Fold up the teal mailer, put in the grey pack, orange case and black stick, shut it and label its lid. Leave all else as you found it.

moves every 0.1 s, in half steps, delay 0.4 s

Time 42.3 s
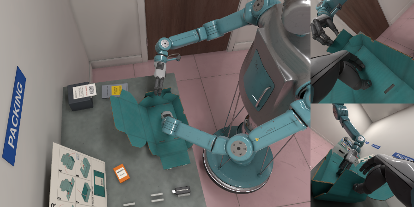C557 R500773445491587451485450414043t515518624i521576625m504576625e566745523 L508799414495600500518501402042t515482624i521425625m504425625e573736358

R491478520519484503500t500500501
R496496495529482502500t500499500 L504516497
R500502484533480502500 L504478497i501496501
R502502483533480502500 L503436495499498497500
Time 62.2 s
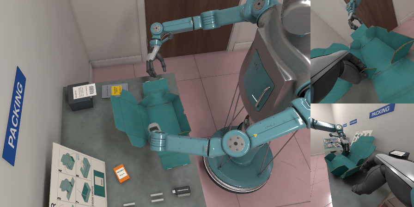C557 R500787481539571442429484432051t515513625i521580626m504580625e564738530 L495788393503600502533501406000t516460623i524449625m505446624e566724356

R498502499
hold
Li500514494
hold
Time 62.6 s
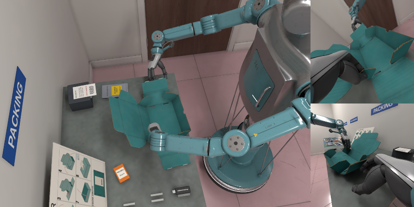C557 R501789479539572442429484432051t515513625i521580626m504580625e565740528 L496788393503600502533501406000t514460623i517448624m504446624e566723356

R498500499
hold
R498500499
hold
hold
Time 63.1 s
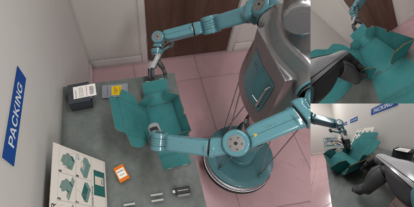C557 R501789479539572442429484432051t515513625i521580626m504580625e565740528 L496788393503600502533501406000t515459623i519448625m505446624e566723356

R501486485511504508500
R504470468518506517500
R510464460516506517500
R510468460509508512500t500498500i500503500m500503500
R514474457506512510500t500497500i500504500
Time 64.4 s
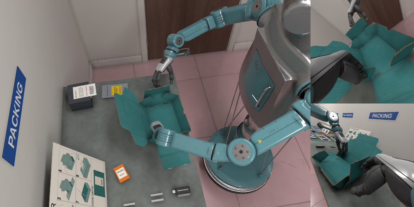C557 R507778462508585448418476448065t515507625i521589625m504587625e580741542 L499790396492600497542500409000t515459622i518447625m504446624e572726345

L505550496497498501500
Ri501499501 L504552493
Ri500498501
Ri500498501
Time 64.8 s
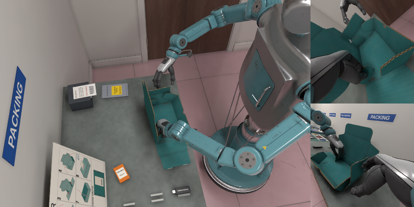C557 R507778462507585447418475449066t515507625i521590625m504587625e580740543 L502794399481598491550501413000t516459622i518446625m504448623e576729341

Ri500498500 L506532492
Ri500498500
Ri500498500
hold
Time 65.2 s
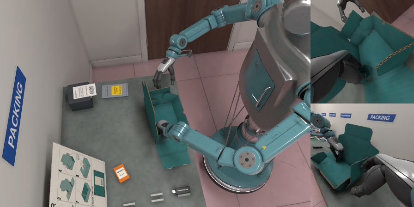C557 R507778462508585447418475449065t515507625i521587626m504587625e580740543 L501796399481598491550502414000t516459622i518446625m504448623e576730342

R496502498
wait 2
R513510493503514504500
R528516486504530509500
R537514481502536513500i501499500e577554483
R535512482501536514500i501499500
R531514485503538515500
R528516486503538515500i501498500
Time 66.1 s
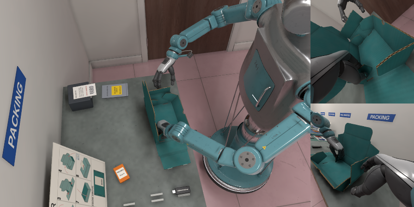C557 R510780461499586449414474457065t515507625i521587626m504587625e584742544 L501796399481598491550502414000t516459622i518446625m504448623e577730342

R524516485503536515500
R519516485505534516500i501497500
R515516485507534517500i501496500
R512518486508534518500e582518390
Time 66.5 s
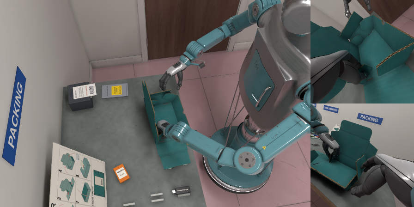C557 R515781458479585452409465478066t515507625i521589625m504587625e605757531 L501796399481598491550502414000t516459622i518446625m504448623e577730342

R510518485507534520500i501495500e571506393
R506516485507532517500e558498397
R491510484508520502500i500494500e507502445
R473502483507506488500e452510501
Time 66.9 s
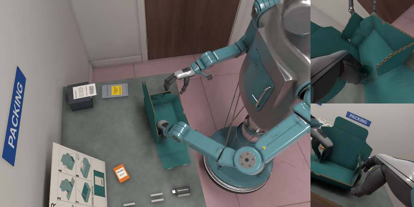C557 R519784456457582462411453500066t515507625i521589625m504587625e624764509 L501796399481598491550502414000t516459622i518446625m504448623e577730342

R462500486506500480500i500494501e424514527
R459500487505500478500i500497501e415510527
R460498485506500476500e412504521
R461498484508498477500i501499500e410498520
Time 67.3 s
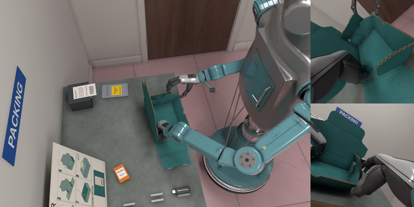C557 R517785454446581476416448513065t515507625i521586625m504587625e627765497 L502796399481598491550502413000t516459622i518446625m504448623e577730342

R472504485509486480500i501500500e416492539
R483508484508472481500i501501500e427486552
R490510485506466480500t502502499i501501500
R491512484507464479500
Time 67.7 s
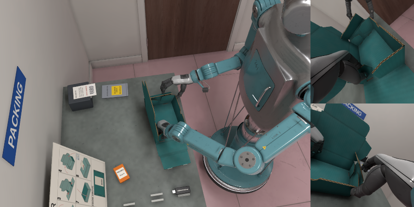C557 R511784452457588479410459512065t514506625i521584626m504587625e609766502 L501796399481598491550502414000t516459622i518446625m504448623e577730342

R493514483510464481500
R494514481513466484500t502503500
R497516480524474485500i502498501 L506532492497500496500
R499520481534484484500t501503501i502498501
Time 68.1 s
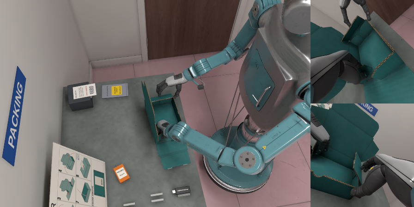C557 R509784450472593478405470493066t514505624i520586625m504587625e595763512 L501796399481598491550502414000t516459622i518446625m504448623e577730342

R499522481537490481500m501500502
R500526484537492481500t500504501i501499500
R500532484535486478500
R500536487529484470500m502502503
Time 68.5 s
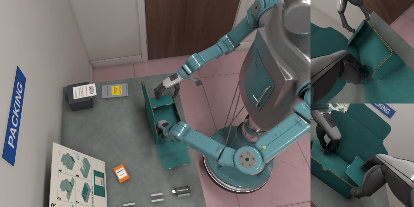C557 R508784447483598487406479471067t516505624i521587626m503587624e585759512 L501796399480598491550502414000t516459622i518446625m504448623e577730342

R497538494523494465500i499501499
R497542501518508462500m503503504
R495536513510524469500i499501500m502503504e464480478
R491516516504532480500e471480491
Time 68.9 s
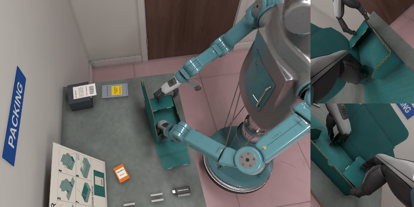C557 R508784445492599512408498461064t515506625i523586626m502585623e575756505 L502796399480598491550502414000t516459622i518446625m504448623e577730342

R492508514503522490500
R495508509503510495500i500499500m497502499
Rt500506500i500496500m496499499
Rt500511500i499492500m496496499
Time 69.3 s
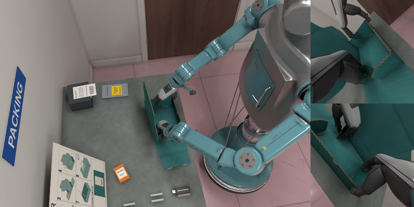C557 R508789445511597520406517470066t516507625i521587625m507589627e568753499 L501796399480598491550502414000t516458622i518446625m504448623e577730342

Rt500514499i499491500m496495499
R494506508503502495500t501511499i500495500m497495499
R492502507506500485500t500504500i500501500m497496500e474482497
R491498504509496475500t500496500i500508500m497498500e454464496
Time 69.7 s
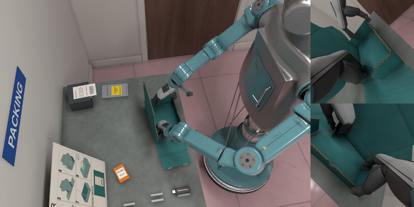C557 R508789446515597519405519476064t515509625i521585626m508591626e568752499 L502796399480598491550502414000t516458622i518446625m504448623e577730342

R486496504511490467500t500491500i500511500m497499500e443450492
R486496506512486465500t499492499m498499500e439442487
R483498507512484465500t499493499m498499500e446442478
R477502506513482468500t500497500m497499501
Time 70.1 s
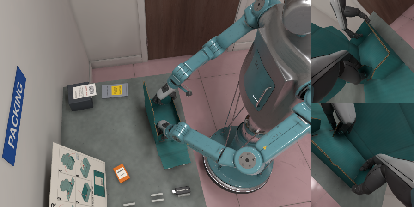C557 R509789446521595521407526475058t516512625i521580626m507590625e563749498 L502796399480598491550502414000t516458622i518446625m504448623e577730342

R469506504511480474500t500500501m497500500
R467510503509482482500t500501500
R475508505506490489500m496503500
R487504507502496496500t500501500m496504501
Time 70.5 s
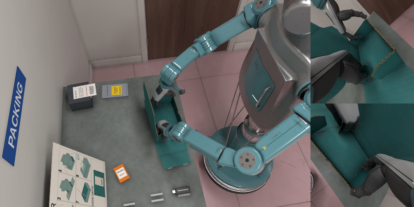C557 R507787446539586532419549467071t515503624i521589626m507589625e552737493 L501796399480598491550502414000t516458622i518446625m504448623e577730342

hold
Rm496504501
R492508507m495504500
R492514507501502503500
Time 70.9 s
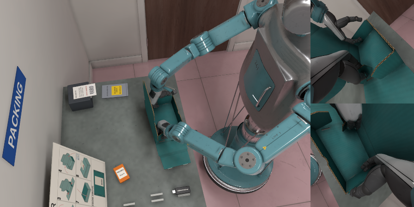C557 R503788446545580541429559461070t515504624i521589626m506587625e549732486 L502796399480598491550502414000t516458622i518446625m504448623e577730342

R494522508500502504500
R494526508500504504500m496504500
R495528509502504505500 L503530495
R496530507502504505500m499501500 L500522496499500493500
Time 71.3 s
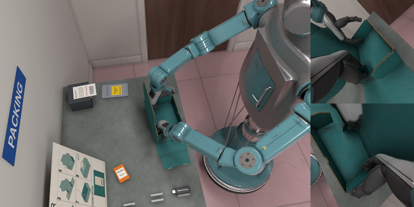C557 R503788445543581541429558460070t515504625i521589626m504588625e549732486 L502796399480598491550502414000t516458622i518446625m504448623e577730342

R498532508500502504500t501510501i500496500m501498500 L497512496501500489500
R500528509499502502500t501514501i500495500m501497500 L495502497502500488500
Rt500516501m501497500 L492496498503500490500
Rt500514501i500499500m501499500 L494496499
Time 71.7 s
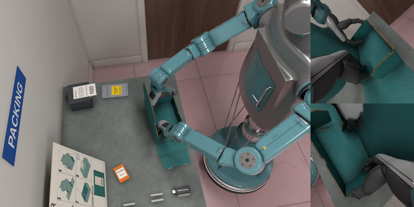C557 R502791445541582539427555460075t514499624i521589626m503590625e550734486 L501796399481598491550502414000t516458622i518446625m504448623e576730342

Ri500501500
Rt500509501i500505500m500503500
Rt500511501
R502522508t500513501
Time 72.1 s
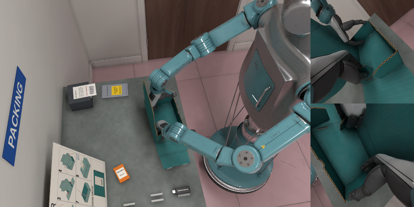C557 R502792445542582540427556462075t516496624i521585626m504587625e550733486 L501795399488599493550500413000t516459623i518446625m504447624e575729343

R503528506497500505500t499515501
R503532506496500507500t500516501
Rt501519501
R503530511t502521501
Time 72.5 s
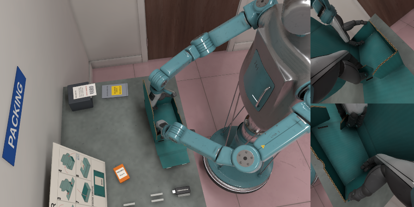C557 R502792445542582540427556462079t515495624i521589626m504589625e550733485 L501795399488599493550500413000t516459623i518446625m504447624e575729343

R503530511t503523500
Rt504525500
Rt505527500
Rt505528499
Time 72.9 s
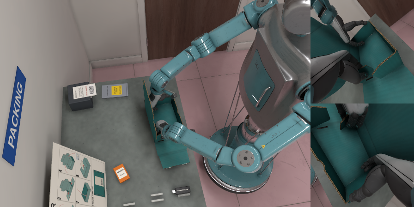C557 R502792444541582540426556462080t512494623i521590626m504590625e550733485 L501795399487599493550500413000t516459623i518446625m504447624e575729343

Rt506529499
Rt506530498
R500530509t506531498 L497504501
R503520506496502503500t506532497 L497510501499500502500
R507506504498502499500t506532497 L499518502500500504500
R506494501497502501500t506530496 L502522501499500506500
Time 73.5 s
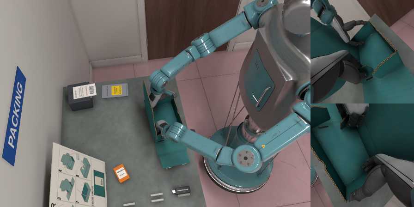C557 R502792444542581540427557463078t513497624i521590626m504590625e550733484 L501795399487599493550500413000t516459623i518446625m504447624e575729343

R503484499t506527496i500499500m500499500 L503528499497500505500
R508484502t503512499 L504528497
R518484505495502504500t497488503i500496500m500496500
R528492506495502504500t496479504i500499500m500499501
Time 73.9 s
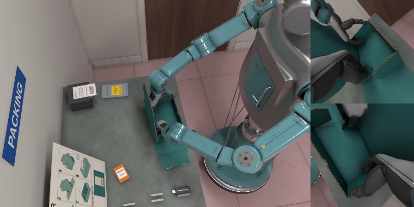C557 R504790445544580541427559464053t518521622i521590626m504590625e550733485 L501796399483598493550503413000t516459623i518446625m504448623e576730343

R532498508496502507500t497486502i500497500m500496500e510520544 L506528494
R528502506494504511500t498491500i501500500m500501500
R520504504491504516500m500501500
R512508502489504524500i500501500m500501500
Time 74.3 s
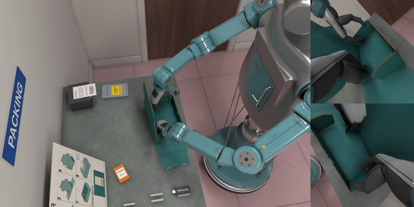C557 R507787446542582538425555463056t517516624i521587626m504587625e552737491 L500796400481598493550503413000t516458623i518446625m504448623e576730343

R504510500487502529500
R500512500486502531500
R498512499487502529500
R493508496492500519500
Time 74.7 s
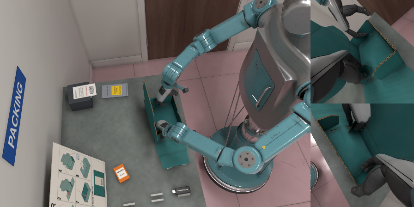C557 R512788447530590531417540462065t515507624i521587626m504587625e556742501 L501796400481598493550503413000t516458623i518446625m504448623e576730343

R485504494496498507500
R480502494498496504500
R482502495498498504500
R486502501499512502500
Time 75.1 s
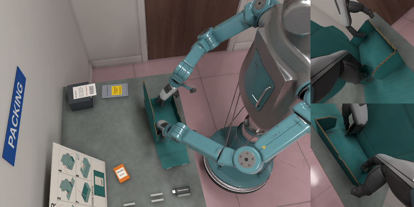C557 R512790446514596523411523460065t515507624i521587626m504587625e561746508 L501796400481598493550503413000t516458623i518446625m504448623e576730343

R489502508500526500500
R490502510500532500500
R493502510500530500500
R493504510503520499500t500503501
